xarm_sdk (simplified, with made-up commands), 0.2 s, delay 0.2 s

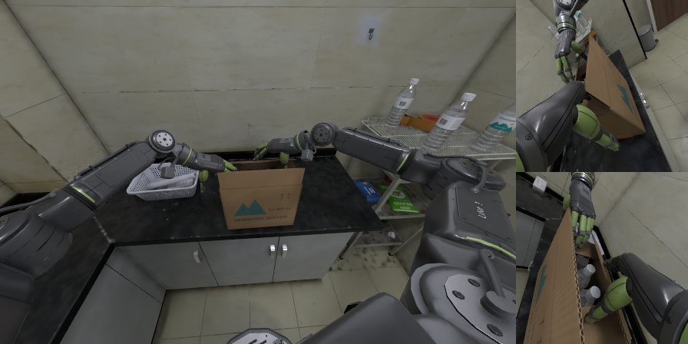R 539 -274 1046, 20 20 -96, 71 65 28, 96, tips 15 -14 122, 19 107 124, 4 106 125, -12 107 122, -28 102 104. L 536 -83 1023, -2 -14 -99, 14 98 -14, 96, tips 15 12 123, 21 -106 124, 4 -106 125, -13 -107 122, -27 -102 104. Base. Head -23 41. Camera 102 -37 1443, 70 -30 -65, -40 -92 0
right.set_servo_cartesian([538.7, -273.9, 1045.9, 163.6, -0.5, 132.5])
right.set_gripper_position(850)
right.move_thumb(14.7, -13.8, 122.5)
right.move_index(19.3, 107.0, 123.6)
right.move_middle(4.0, 106.2, 125.3)
right.move_ring(-12.4, 107.0, 121.8)
right.move_little(-27.6, 101.7, 103.7)
left.set_servo_cartesian([536.2, -83.4, 1023.5, -171.7, 0.3, 171.8])
left.set_gripper_position(850)
left.move_thumb(14.9, 12.1, 123.0)
left.move_index(20.9, -105.9, 123.8)
left.move_middle(4.3, -106.1, 125.1)
left.move_ring(-12.7, -106.7, 121.6)
left.move_little(-27.3, -101.5, 103.7)
base.move(0.0, 0.0, 0.0)
head.move(-23.4, 40.6)

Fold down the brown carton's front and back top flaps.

right.set_servo_cartesian([535.3, -271.0, 1039.2, 165.3, -0.4, 134.0])
right.set_gripper_position(792)
right.move_thumb(12.7, -12.8, 122.5)
right.move_index(27.3, 99.4, 125.9)
right.move_middle(3.9, 106.4, 125.3)
right.move_ring(-12.8, 107.3, 121.7)
right.move_little(-27.9, 103.7, 102.5)
left.set_servo_cartesian([536.8, -76.1, 1042.4, -172.0, 0.2, 171.9])
left.move_thumb(15.0, 12.2, 123.1)
left.move_index(21.0, -105.7, 123.9)
left.move_middle(4.3, -101.6, 125.9)
left.move_ring(-12.7, -106.9, 121.5)
left.move_little(-28.0, -104.3, 101.8)
head.move(-23.3, 40.6)
